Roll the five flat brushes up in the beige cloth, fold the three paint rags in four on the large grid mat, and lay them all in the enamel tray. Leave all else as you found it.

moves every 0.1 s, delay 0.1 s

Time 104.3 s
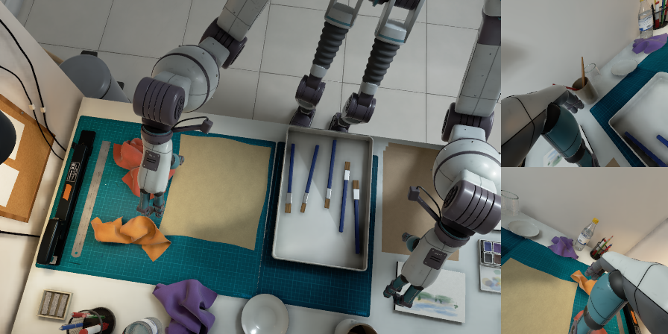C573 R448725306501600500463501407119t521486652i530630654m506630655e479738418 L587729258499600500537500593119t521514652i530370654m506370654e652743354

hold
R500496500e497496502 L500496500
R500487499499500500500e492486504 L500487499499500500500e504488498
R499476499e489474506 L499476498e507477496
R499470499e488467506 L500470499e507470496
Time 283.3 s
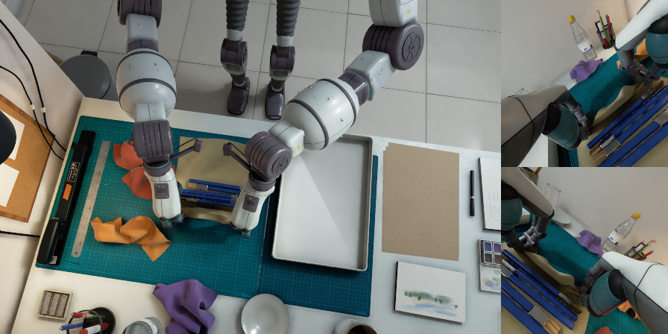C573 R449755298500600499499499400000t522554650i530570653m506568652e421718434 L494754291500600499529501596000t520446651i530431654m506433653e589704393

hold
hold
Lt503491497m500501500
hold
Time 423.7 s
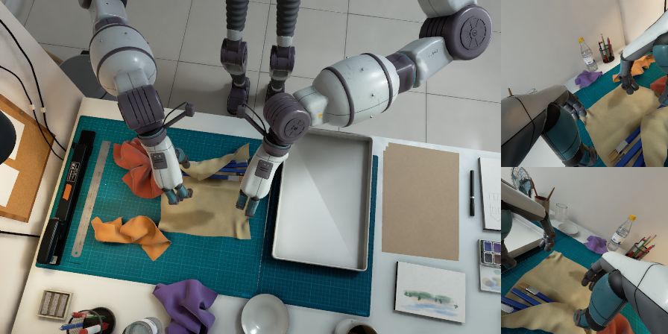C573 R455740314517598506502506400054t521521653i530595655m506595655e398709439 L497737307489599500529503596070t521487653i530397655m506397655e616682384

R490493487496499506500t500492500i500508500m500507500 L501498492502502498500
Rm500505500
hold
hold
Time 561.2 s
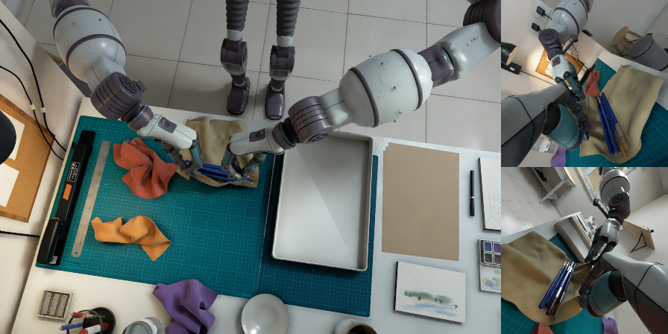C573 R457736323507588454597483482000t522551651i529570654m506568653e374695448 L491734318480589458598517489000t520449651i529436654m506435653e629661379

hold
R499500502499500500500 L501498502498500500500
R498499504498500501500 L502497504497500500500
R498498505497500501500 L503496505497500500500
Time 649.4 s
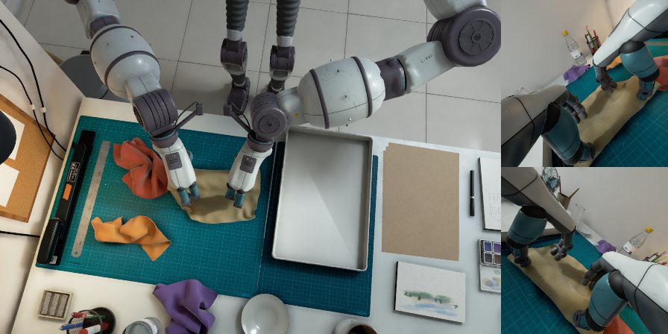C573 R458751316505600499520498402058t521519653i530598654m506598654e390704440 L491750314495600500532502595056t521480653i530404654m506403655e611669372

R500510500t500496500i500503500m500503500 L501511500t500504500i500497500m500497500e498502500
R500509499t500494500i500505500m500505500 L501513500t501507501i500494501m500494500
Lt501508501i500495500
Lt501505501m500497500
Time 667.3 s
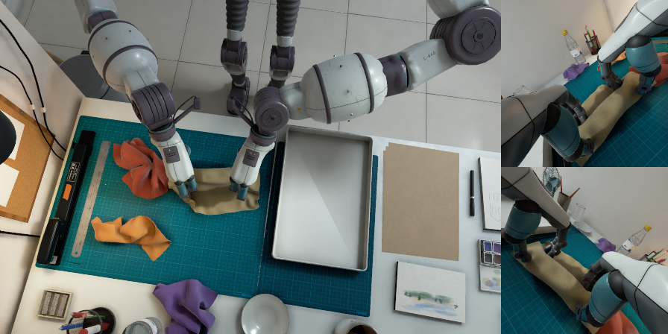C573 R456752320505600499520498402035t522532653i530587654m506588654e387705444 L493751319495600499532502595035t522471653i529416654m506414654e614670374

Rt500501500 Lm500501500
Li500501500
Lm500501500
Rm500499500 Lt500499500m500501500
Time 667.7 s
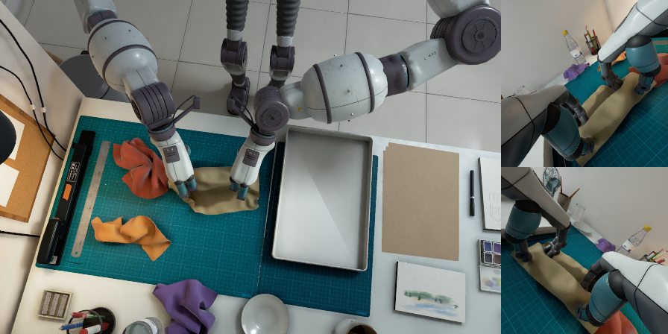C573 R456751320505600499520498402033t522533652i530586654m506588654e387704444 L493750319495600499532502595033t522469653i529417654m506415654e614670374

hold
R500500500t500502500i500498500 Lt500497500i500502500m500502500
R500499500t500506499i500496500m500498499 L500499500t500493499i500505499m500503500
R500498500t500507498i500495499m500497499 L500498500t500492499
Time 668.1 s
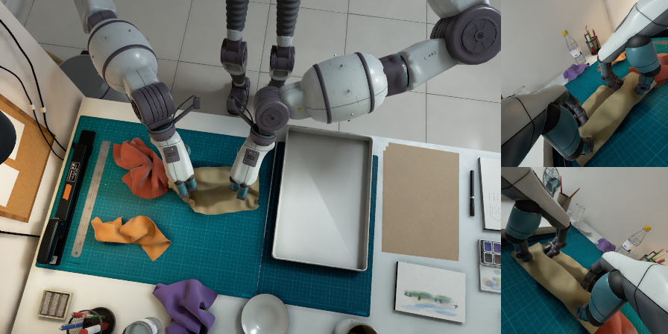C573 R456751320505600499520498402032t522534652i530585654m506587654e387704444 L492750319495600499532502595031t522468653i529418654m506416654e614670374

R500497500t500501500i500499500m500500499 L500497500t500498499i500499500m500499500e500495497
R500497500t500494501i500503500m500501500 L500497500t499504501i500495501
R500494500t499486502i500509501m500506501 L500494500t499511501i500489501m500493500
R500491500t500492501i500505501m500502501 L500491500t499506501i500495501m500497501
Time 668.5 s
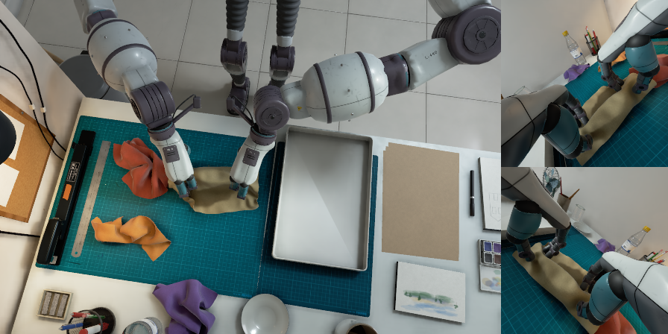C573 R456750320505600499520498402025t522538652i530582654m506586653e387704444 L493750319495600499532502595023t522463652i529421654m506417654e614668373

R500489500t500492501i500505501m500504501 L500489500t500506501i500494501m500495501
R500490500t500493500i500506500m500506500 L500490500t500507500i500494500m500494500
Rt500490500i500509500m500509500 Lt500509500i500491500m500491500
L500498500t500509500i500491500m500491500
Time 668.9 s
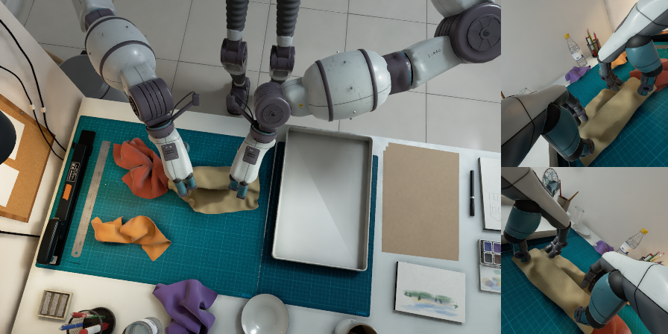C573 R456747320505600499520498402042t521527653i530590655m506590655e386703443 L493746319495600499532502595040t521472653i529412655m506412655e615667372

R500500500
hold
hold
hold
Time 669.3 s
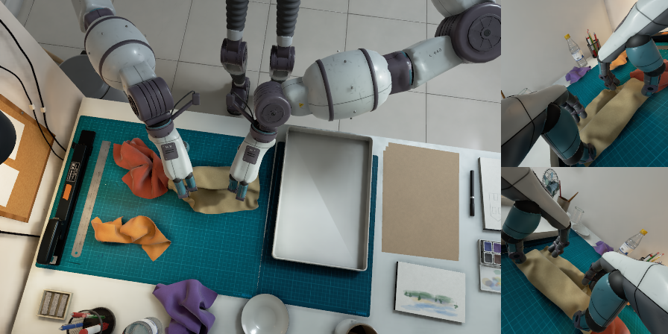C573 R456746320505600499520498402059t521518653i530598655m506598654e386703443 L493745319495600499532502595059t521481653i529402655m506402654e615667372

Lt500502500i500498500m500501499
Lt500509501i498490501m500514494
Lt500519501i495483501m501535473
Lt500525499i493475498m502540451
Lt501519499i494482498m502525452
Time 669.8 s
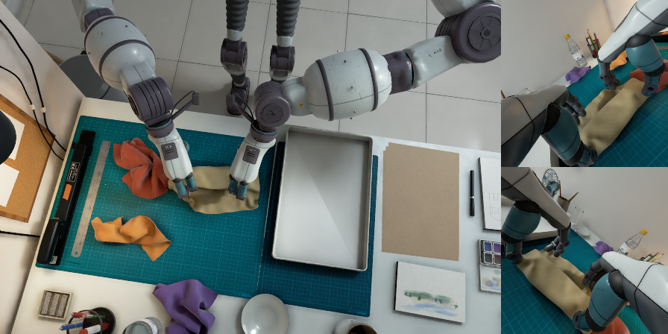C573 R456746320505600499520498402059t521518653i530598655m506598654e386703443 L493745319495600499532502595065t521491654i527392656m507419645e615667372

Lt501514498i497487497m501509468
Lt500507498
Lm500501494
hold
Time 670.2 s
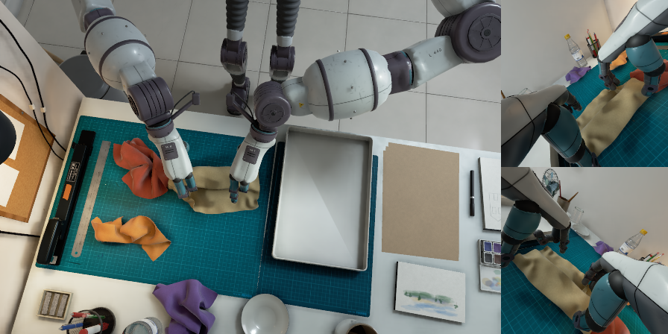C573 R456746320505600499520498402059t521518653i530598655m506598654e386703443 L493745319495600499532502595083t522512652i522372653m508445595e615667372

Lt500501500
hold
Rt500497501i499504501m500496498
Rt500488502i497514502m500479488
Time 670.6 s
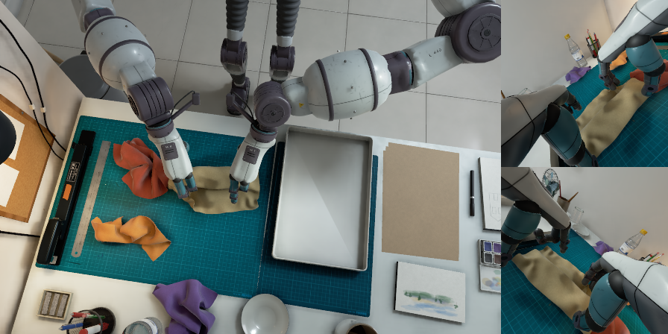C573 R456746320505600499520498402059t521518653i530598655m506598654e386703443 L493745319495600499532502595086t521514652i522371653m508445593e615667372

Rt500478501i494522501m501463467
Rt500475498i493521498m502463448
Rt500480497i495517496m502479454
Rm501494474
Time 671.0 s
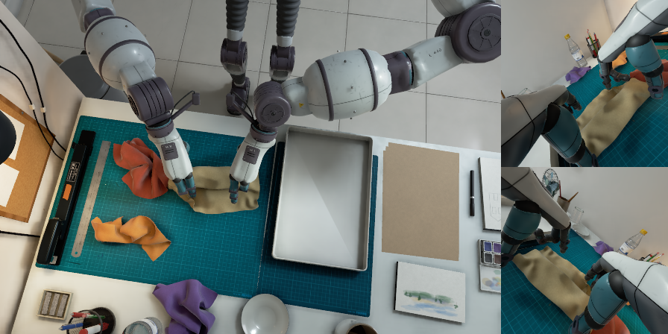C573 R456746320505600499520498402073t521497654i524621656m507561620e386703443 L493745319495600499532502595085t521514652i522371653m508445593e615667372

Rm501499490
Rm500500497
hold
hold
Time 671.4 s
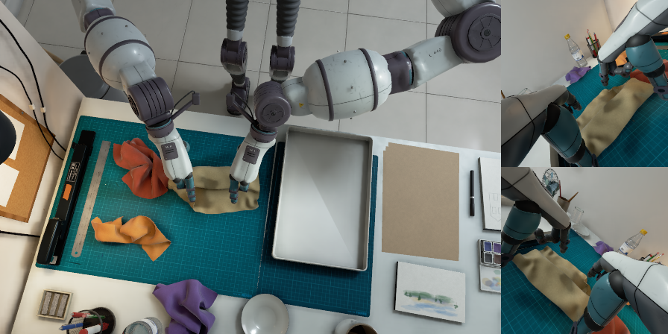C573 R456746320505600499520498402085t521486652i522629653m508554593e386703443 L493745319495600499532502595085t521514652i522371653m508445593e615667372

R500501500500501501500t500506501i500499500 L500501500500498499500t500499501i500508502
R500502500501503503500t500510501i499495501 L500501500501496497500t500495501i500511502
R500503500501504503500t500512501i499493502 L499502501501495497500t500492501i500513501
R499502499500504503500t500511500i500491501 L499502500500495497500t500490501i500511500
R499502500500502502500t500510500i500490501 L500502501t500490501i500510500
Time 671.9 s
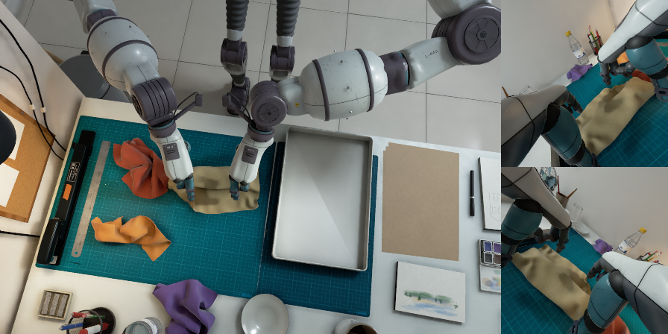C573 R456746320502600500517499401073t521496653i521625654m508555593e388704442 L493745319498600500528500596075t522509653i522382655m508445593e613668372

Rt500511500i500489500 Lt500490500i500510500
Rt500510500i500490500 L500500500500500499500t500489500i500511494
Rt500510495i500489500 L500500500t500490500i501511489
Rt501511487i500489494 Lt500491498i500504493
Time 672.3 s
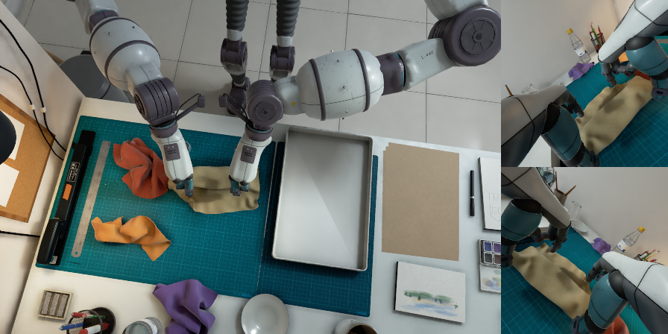C573 R456747320500600500515500401053t521509653i521611655m508555593e388704442 L493746319500600500525500597054t522496653i522397653m508445593e611668371

Rt501505493i502489488 Lt501490492i501503493
Rt500499499i501496492 Lt501491488i500501498
Rt501502496i502495488 Lt501494499i501506497m500500499
R500502500t499504493i501497493 L500502500t499503503i500501498m501500500
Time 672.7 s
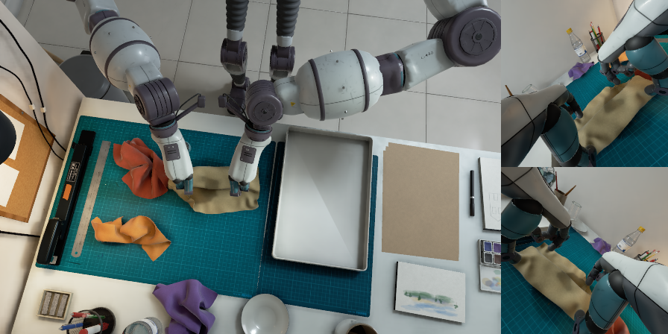C573 R456747320500600500515500401038t522517645i523597645m508555593e388704442 L493746319500600500525500597038t523483647i523404643m508445593e611668371

R500504500t500502495i500500498 L500504500t500499496i501503492m500500501
R500506500t501503493i501499497 L500506500t501496489m500500501
R500504500t501501500i500498499 L500505500t501495489
R500502500t501507500i501492497m500500497 L500503500t500496491
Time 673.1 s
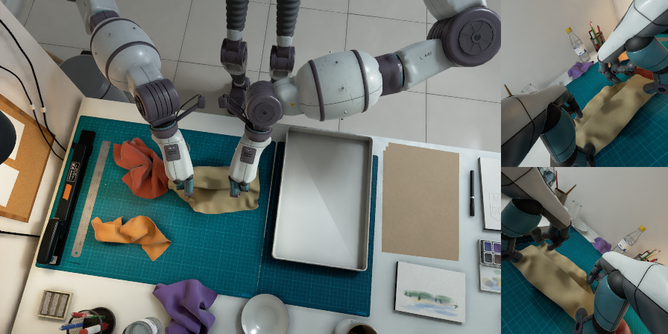C573 R456748320500600500515500401033t523521639i524595639m508555593e389705442 L493747319500600500525500597033t523480642i524408636m508446593e611669371

Rt501502497i501499498m501500500 Lt499499500i500502499m500500499
Rt500503499i500497499m500500499 Lt500496501i501506498m500500496
Rt501508496i502493496m500500497 Lt501499498i500501500m500501500
R500501500t500497500i499503501m500500501 Lt501500499m500500501
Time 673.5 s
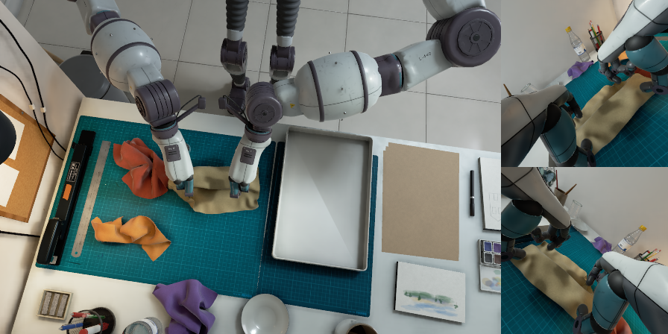C573 R456749320500600500515500401026t524525636i525591636m509554592e389705442 L493748319500600500525500597028t523477637i525410634m508445592e611669372

R500502500t500495500i499506502 L500502501i499497502
R500503500t500495498i499506500m500500503 L500503502499500500500t500502501i500497502
R500504501499500500500t499495503i499505504 L500504502t497504504i498495506
R500504501t498497504i499503504 L500504502499500501500t500502500i500498502
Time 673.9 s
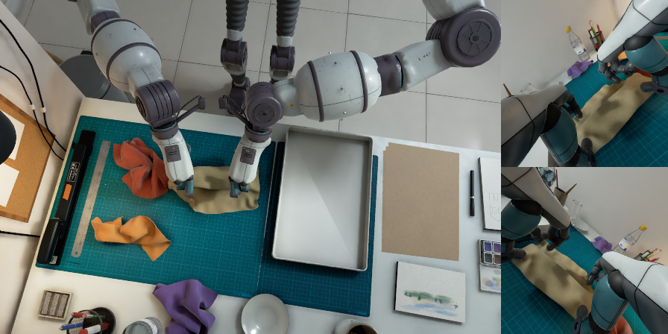C573 R456750320500600500515500401029t524524635i524593636m509554593e389705443 L493748319500600500525500597029t524476636i524408636m508446593e611670372

R500504501499500500500t497495508i498504508 L501504501499500501500t497504505i498496506e501500501
R501505500499500500500t497497505i499503505 L501504501t498502504i499497505
R501507500t499498503 L500505500499500500500
R500508501t501499501 L500508501t501500501
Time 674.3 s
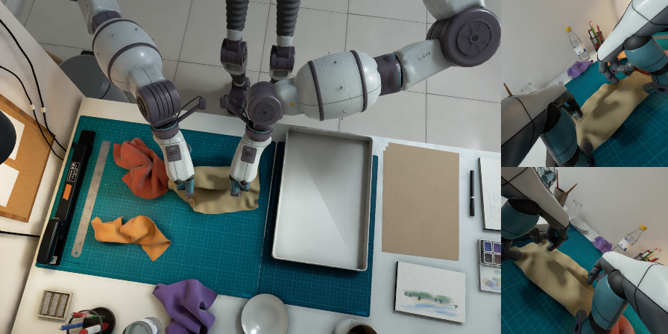C573 R456751320500600498515498401037t521519642i522598644m509555593e389706444 L493750320499600498525502597036t521481641i523403643m508446593e611670372

R499508500 L500508501t501501501
R499507500 L500508500t501501501
R500508500 L500508500
R500507500t500501498i500499499 L500508500t501499498i500501499
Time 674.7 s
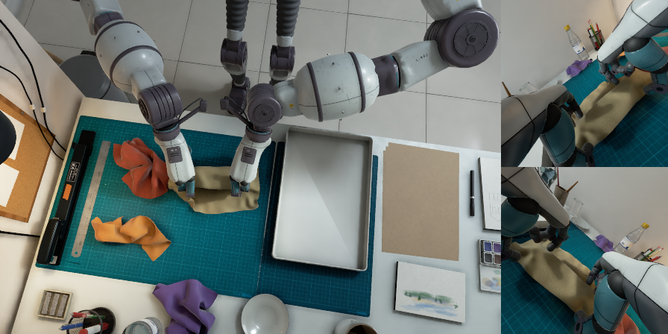C573 R456754320500600498515498401038t522518643i522599644m509555593e390706445 L493753320499600498525502597037t522481643i522402645m508446593e611672373

R500506500t500504499i500496499m500500499 L500506499t500497499i500503500m500500499
R500504499t501502497i501498497m500499500 L500505499t501499497i501501497m500500501
R500503499t500502500i500498500m500499500 L501504499t500499500i500502500m500501500
R500503499t501505499i501495499m500500498e498499499 L501505500t501494499i501505499m500500498
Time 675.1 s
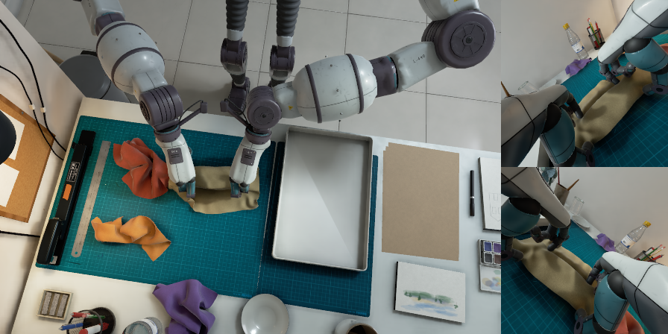C573 R456757320500600498515498401034t522521641i523596643m509554592e390707445 L492755320499600497525503597034t523480641i523404643m508445592e610673374

Rt501502495i501498495m500501500 L501504499t501498495i501501495m500500499
R500503500t500502499i500498499m500501500 L500505499t500498499i500501499
R500502500t501508498i501493498m500500498 L499502499t501492498i501508498m500500498
R500503500t501516496i502485495m500500496 L500502499t501484496i502516495m500500496
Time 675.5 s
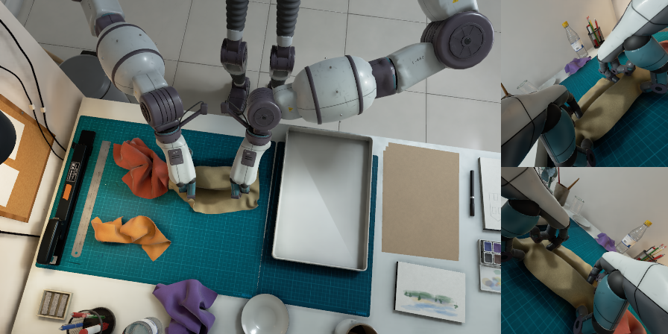C573 R456758320500600498515498401029t523524638i524593639m509555592e390707445 L493757319499600498525502597030t523477638i524407639m508446592e610674374

R500503500t502516495i503484494 L500503499t502484495i503516494
R500504500m500500496 L500505500t501484495m500500496
Rt501514492i503487492m500500496 L500505500m500500496
R501505500t500510493i502491494m500500496 L500505500t500485495i502513495m500500496e499499499
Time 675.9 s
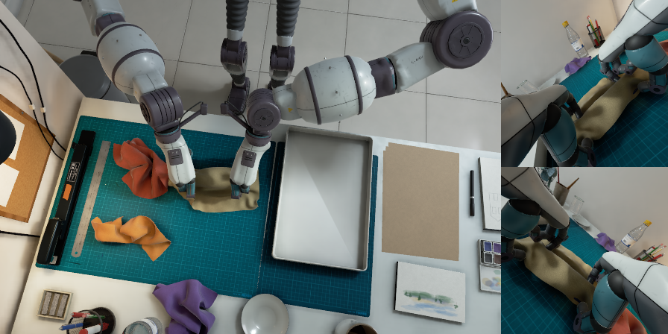C573 R456758320500600498515498401021t525529637i525587638m509555588e390707445 L493757319499600498525502597027t525475638i524410639m508446587e609674374

Rt500509494i502491495m500500496 Lt500486495i502512495m500500496
Rt499508497i501494498m500500496 Lm500500496
Rt500507498i501495499m500500496 Lt500487496i502511496m500500496
Rt499506499i500496499m500501497 Li502510496m500499497
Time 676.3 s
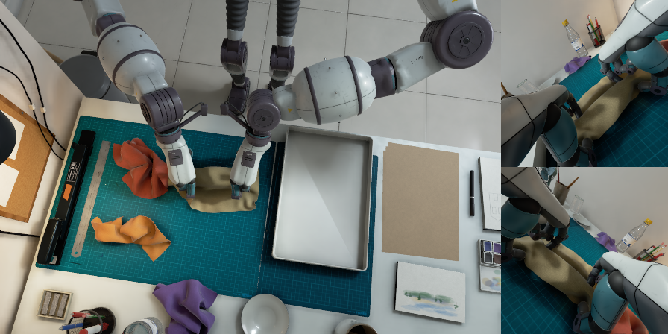C573 R456759320500600498514498401021t525529634i525586635m509555582e391707445 L493758319499600498525502597028t525476637i524410638m509446582e609674374

Rt499504499i500497499m500500501 Lt499488497i501509497
Rm500500503 Lt499489497i501508497m500499499
Ri500498499m500499505
Rm500499505 Lt499490497i501508497
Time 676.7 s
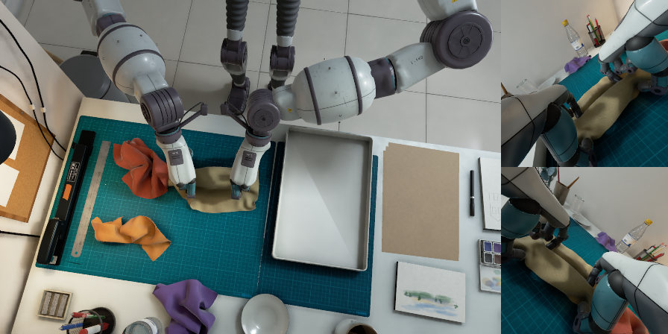C573 R456759320500600498515498401021t525529634i525586635m509555581e391707445 L493758319499600498525502597028t525476637i524409637m509445579e609674374

Rt499503499m500500505 Lt499491497
Rm500500504 Li501508498
Rm500500503 Li501507498
Rm500500502 Lt499492498
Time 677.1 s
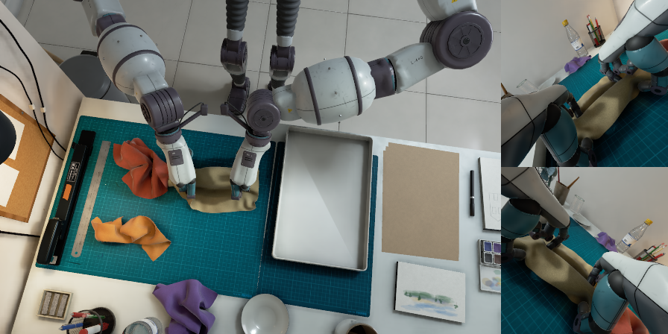C573 R456759320500600498515498401021t525529634i525587635m509554588e391707445 L493758319499600498525502597029t525476636i524409637m509444579e609674374

Rm500500502
Ri500498500
hold
Rm500500501 Lt500493498i501506498
hold
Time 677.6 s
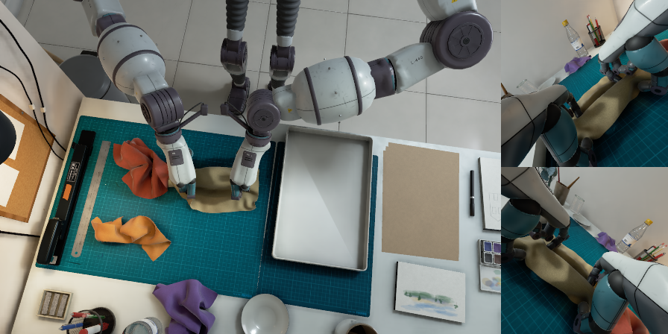C573 R456759320500600498515498401021t524529634i525587636m509554590e391707445 L493758319499600498525502597029t525476636i524409637m509444579e609674374

hold
hold
Lt499493498
hold
hold
Lt499494498
hold
hold
hold
hold
Li501505498
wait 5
Rt500505499i501496499 L499500500t499495498i500504499
Ri501495498m500500497 Lt499496498
Rt500506499m500500496 Lt499496499i500503499
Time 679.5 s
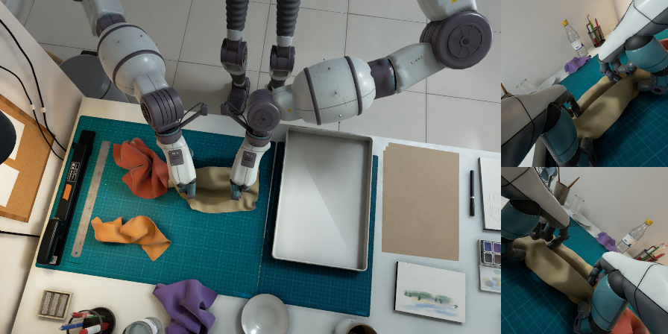C573 R456759320500600498515498401021t524529634i525587636m509554591e391707445 L493758319499600498525502597029t525476635i524408636m509444579e609674374

Lt499497499
Rm500500496 L500500500
Rm500500496 Lm500500501
hold
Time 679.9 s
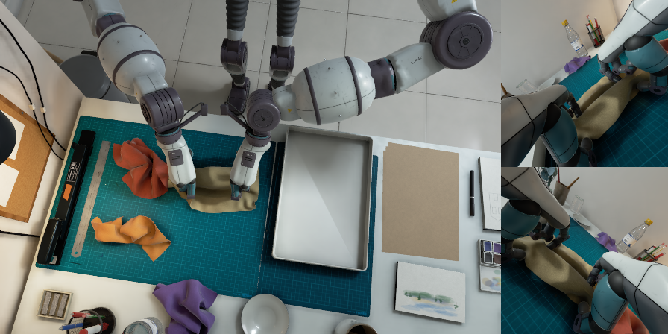C573 R456759320500600498515498401021t524529634i525587636m509554587e391707445 L493758319499600498525502597030t525476635i524408636m509444579e609674374

Rm500501497
Lm500500501
hold
hold
Lm500501501
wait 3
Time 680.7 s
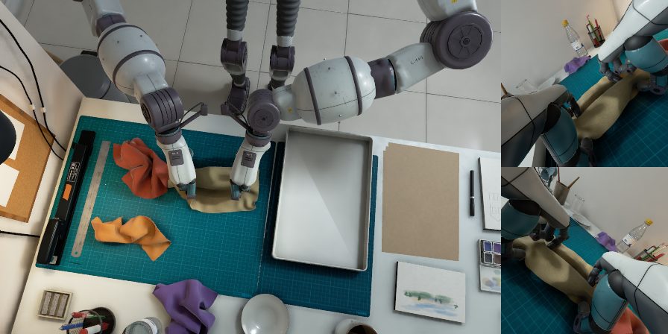C573 R456759320500600498515498401021t524529634i525587636m509555582e391707445 L493758319499600498525502597029t525476635i524408636m508445581e609674374

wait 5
R500499500 L500498500
R500496500 L500496500
R500495500 L500494499
R500494500 L500494500
R500494500 L500494500
